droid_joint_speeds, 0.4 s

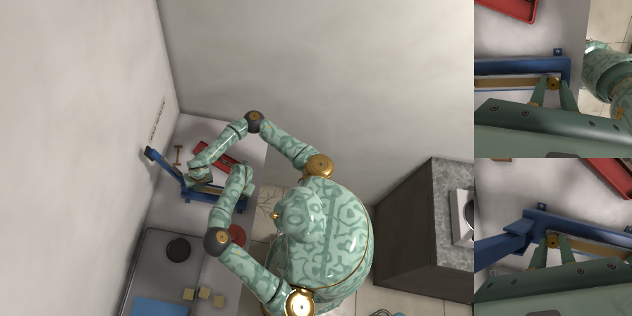R joints 107 33 -91 96 -128 106 89, 578 -146 85, 6 0 -100, -87 -50 -5, 23. L joints 123 -17 -105 86 -98 85 -29, 402 -156 85, 0 -1 -100, -98 21 0, 26. Torso joints 159. Base. Camera 313 366 1494, 9 -44 -90, -97 -25 2

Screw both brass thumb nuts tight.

[0.00, 0.00, 0.00, 0.00, 0.00, 0.00, -0.02, 0.70, 0.01, 0.00, 0.00, 0.00, 0.00, 0.00, 0.01, 0.64, 0.000, 0.000, 0.000, 0.000]
